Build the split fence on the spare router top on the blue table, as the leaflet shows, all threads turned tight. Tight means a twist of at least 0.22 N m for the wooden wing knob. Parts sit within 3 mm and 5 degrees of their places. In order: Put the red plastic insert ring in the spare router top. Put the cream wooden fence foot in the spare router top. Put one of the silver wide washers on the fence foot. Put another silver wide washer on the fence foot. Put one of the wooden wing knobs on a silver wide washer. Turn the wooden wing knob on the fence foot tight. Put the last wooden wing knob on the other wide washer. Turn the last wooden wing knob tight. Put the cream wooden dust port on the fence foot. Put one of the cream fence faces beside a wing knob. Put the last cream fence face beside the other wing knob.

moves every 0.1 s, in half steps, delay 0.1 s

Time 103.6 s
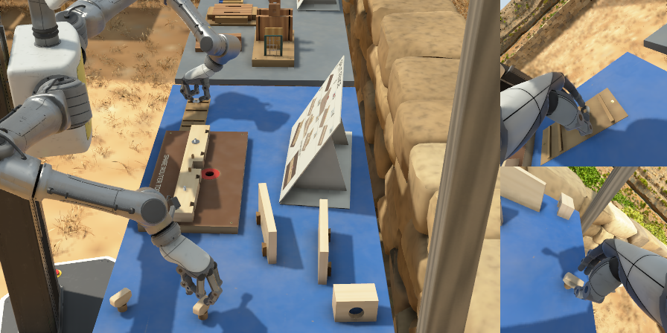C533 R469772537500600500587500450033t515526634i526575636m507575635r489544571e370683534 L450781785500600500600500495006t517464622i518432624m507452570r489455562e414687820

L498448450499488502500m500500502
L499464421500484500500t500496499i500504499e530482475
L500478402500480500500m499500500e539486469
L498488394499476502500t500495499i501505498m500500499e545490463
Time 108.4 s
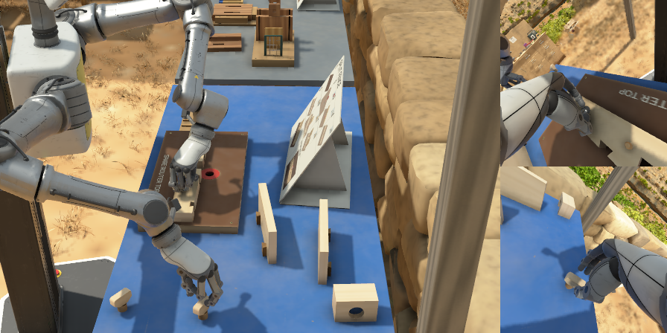C533 R469774537500600500587500450033t515526634i526575636m507575635r489544571e372683534 L452775643498600499555502584006t517465623i518433623m507452572r489455564e456679735

R497522501 Lt500502500i500498500
R497518501 Lt499505500i499496500m500500503r500501503
Lt499508499i499493500m500501505r500501505
R499502502 L496494502t499508499i499493500m500500506r500501505
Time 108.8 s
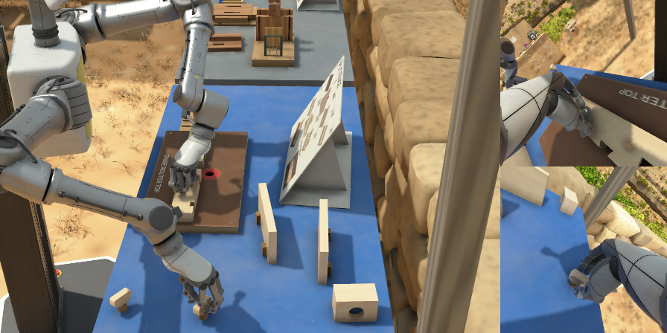C533 R470779537500600500587500450033t515526634i526575636m507575635r489544571e375682533 L452775643498600499555502584009t517467623i518430624m507453573r489455565e456679735

L496476502
L498454503t500502500i500499500m500500503r500500502
R496496502 L504428512e490462525
L509410528e487454540
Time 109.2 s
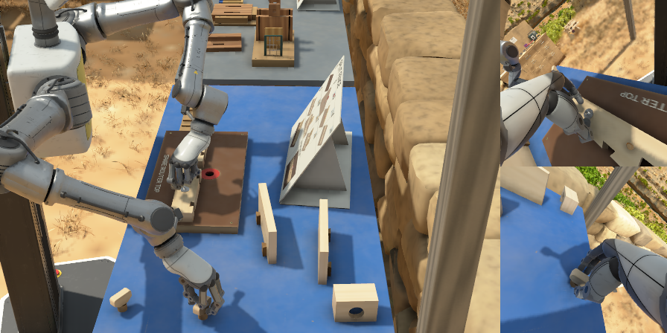C533 R470780537500600500587500450033t515526634i526575636m507575635r489544571e376682533 L452771643499600499555502584020t516475622i517424624m507453579r489456570e455676737

L518414554e487462561
L527434580e487478581
L536458598e489496590
L539478605e488508591
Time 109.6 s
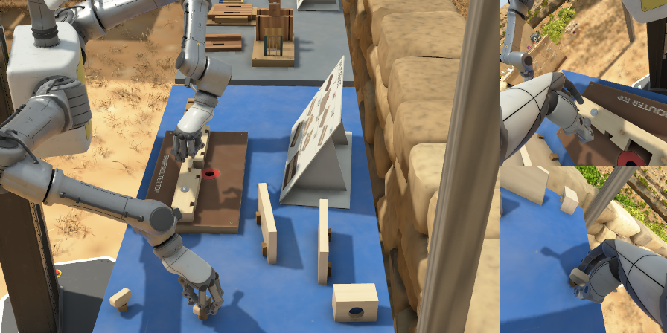C533 R469780537500600500587500450033t515526634i526575636m507575635r489544571e375682533 L456754653499600499555501584019t516475622i517424624m507453580r489456571e452667750

L541488609e486516590
L541490609e482516585
L541490609e480514578
L541490609503500499500e476512573
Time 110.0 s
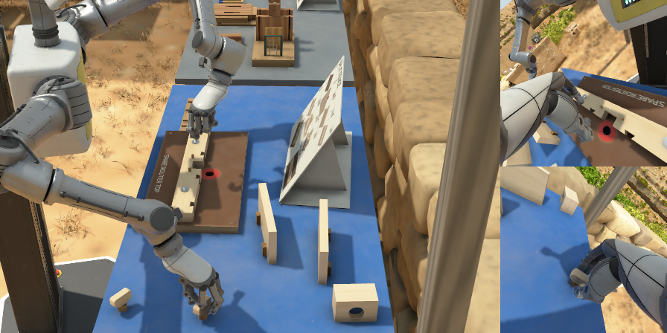C533 R470780537500600500587500450033t515526634i526575636m507575635r489544571e375682533 L465751675499600498555502584019t516475622i517424624m507453580r489456571e448669769

L541490609e475514568
L540490611e474514562
L540490611e474516558
L543490610e475514551
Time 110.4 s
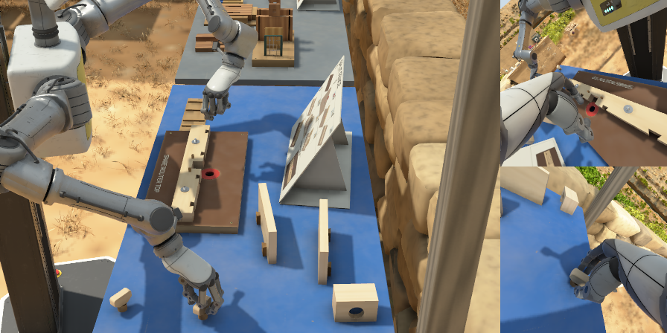C533 R470780537500600500587500450033t515526634i526575636m507575635r489544571e375682533 L473749698499600499555501584019t516475622i517424624m507453580r489456571e442672785

L541490609e478514543
L541490609e478512538
L540490611e483514532
L540492611503500499500e483512527
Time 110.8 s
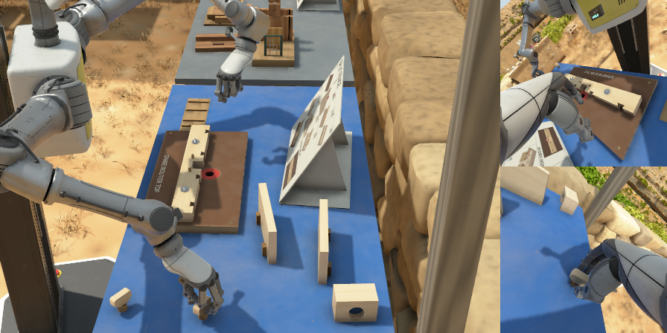C533 R470780537500600500587500450033t515526634i526575636m507575635r489544571e376682533 L482746720499600499555502584019t516475622i517424624m507453580r489456571e436674795

L540492611e488514521
L543490610e493514514
L541490609e500516507
L540490611e502516504
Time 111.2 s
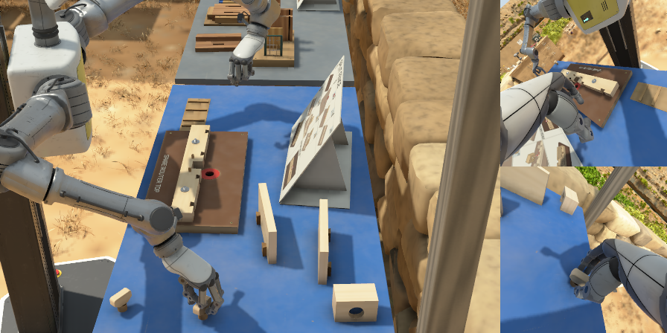C533 R470780537500600500587500450033t515526634i526575636m507575635r489544571e376682533 L491744743500600499555501584019t516475622i517424624m507453580r489456571e433677801

L538492607e507516497
L535492597e511516491
L528494575503500499500e515514486
L518496551
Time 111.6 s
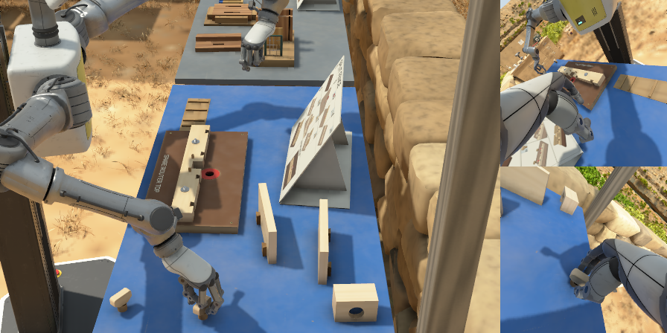C533 R470780537500600500587500450033t515526634i526575636m507575635r489544571e376682533 L499742765499600499554501584019t516475622i517424624m507453580r489456571e433680801

L506498526
hold
hold
L499500502
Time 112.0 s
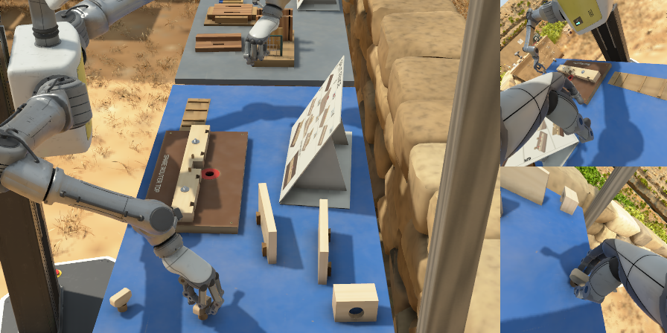C533 R470780537500600500587500450033t515526634i526575636m507575635r489544571e375682533 L502742771500600499554501584019t516475622i517424624m507453580r489456571e434681801

hold
hold
Rt500501500i500498500m500498500
Rt501504500i500494500m500495500
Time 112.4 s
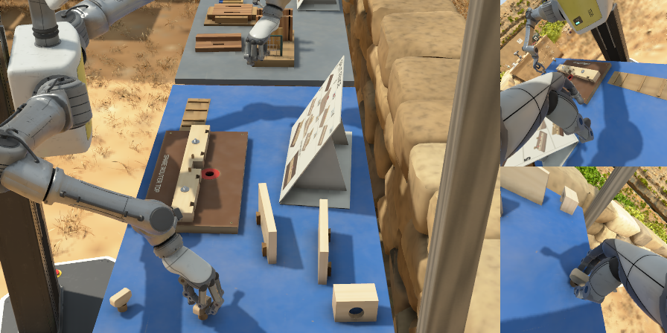C533 R470780537500600500587500450033t515526634i526575636m507575635r489544571e375682533 L502742771500600500555500584019t516475622i517424624m507453580r489456571e435681800

hold
Rt501504500i500494500m500495500
Rt501504500i500494500m500495500
Ri500494500m500495500
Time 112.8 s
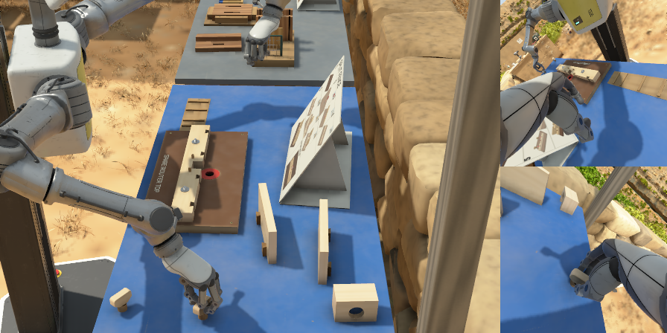C533 R470780537500600500587500450022t515531634i526568636m507570635r489544571e375682533 L502742771500600500554500584019t516475622i517424624m507453580r489456571e435681800

Rt501503500i500494500m500495500
Rt501503500i500494499m500495500
Rt500499500i500499499m499498500
Rt501508498i499496498m499497498
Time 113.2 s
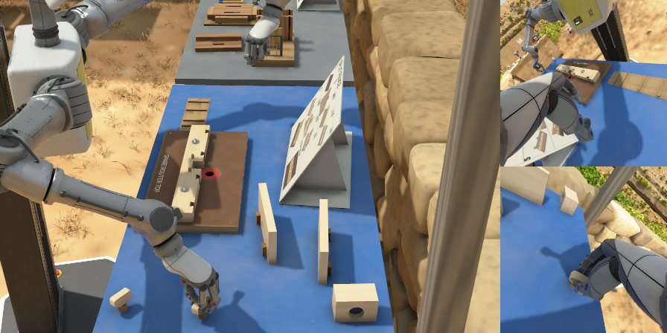C533 R470780537500600500587500450015t515532634i526563636m507564636r489544571e375682533 L502742771500600500554500584019t516475622i517424624m507453580r489456571e435681800

Rt502517495i498493498m499494497r500500497
Rt502523493i498490497m500492496
Rt502521493i498489496r500500497
Rt502520493i498487495m499490495r500500497
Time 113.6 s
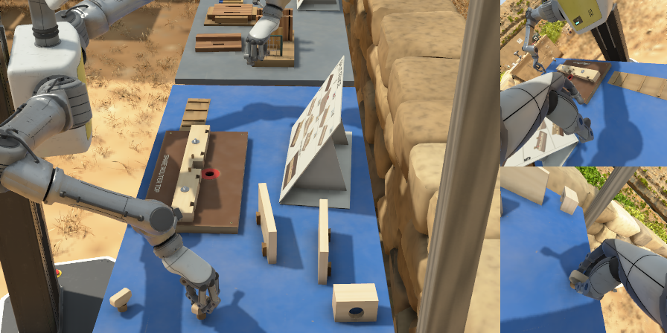C533 R470780537500600500587500450013t516534634i526563636m507564635r489544568e375682533 L502742771500600500554500584019t516475622i517424624m507453580r489456571e435681800

Rt502520494m499490496r500500497
Rt502520493r500500497
Rt502520493i497488496r500501497
R499494502t502521493r500501497
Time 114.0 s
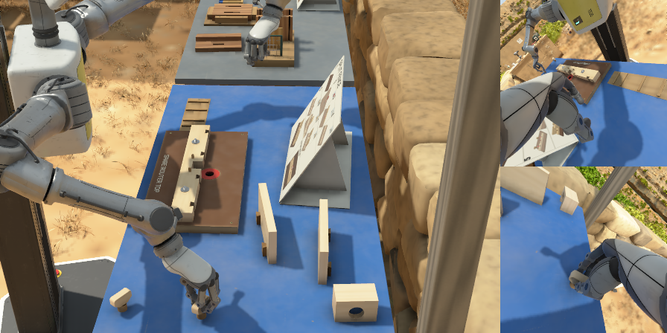C533 R470780537500600500587500450013t516534634i526562635m507564635r489544565e375682533 L502742771500600500554500584019t516475622i517424624m507453580r489456571e435681800

R499478502t501521493r500501497
R497462508498502499500t501520493
R492456536499510497500t501520493r500501498
R486460566501516498500t501521493
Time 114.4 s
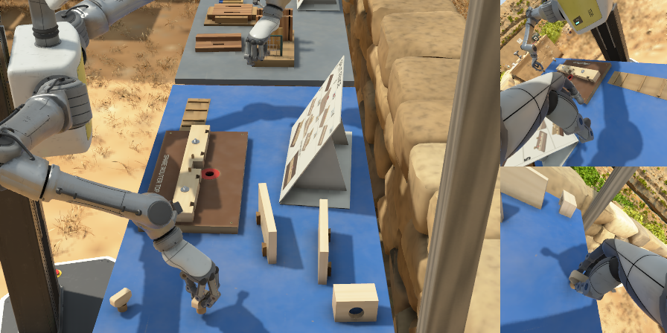C533 R469775538500600500586500449013t516534634i526563636m507564635r489545561e373682534 L502742771500600500554500584019t516475622i517424624m507453580r489456571e435681800

R483468591500522500500t501521493r500501499
R484476603499526502500t501521493e549500493
R483480608500526500500t501520493e568498494
R483480608500526500500t501520493e588490496
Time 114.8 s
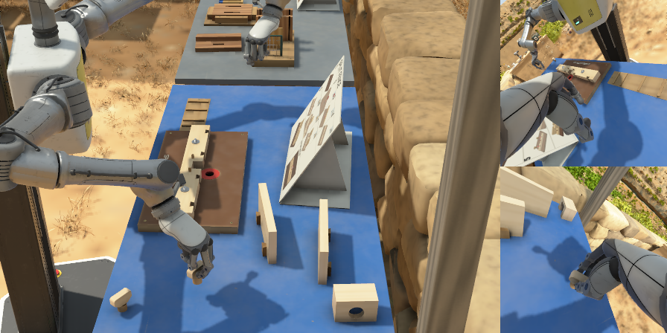C533 R466769557501600500576499435012t516534634i526563636m507564635r489546560e376682533 L502742772500600500554500584019t516475622i517424624m507453580r489456571e435681800

R481482608502526501500t501520493
R481480608501526503500t501521493
R481482608501528503500t501520493
R482482610499528502500t501520493
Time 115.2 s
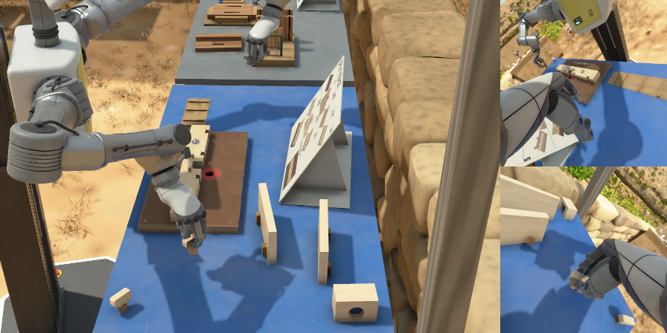C533 R463765579501600500563499422012t516534634i526563636m507564635r489546560e396679534 L502742771500600500554500584019t516475622i517424624m507453580r489456571e435681800

R481482611500526500500t501520493e690444581
R482480610502526501500t501520493e685428616
R480478606499526502500t500520493e671434633
R480480606499528502500t500520493e647458639
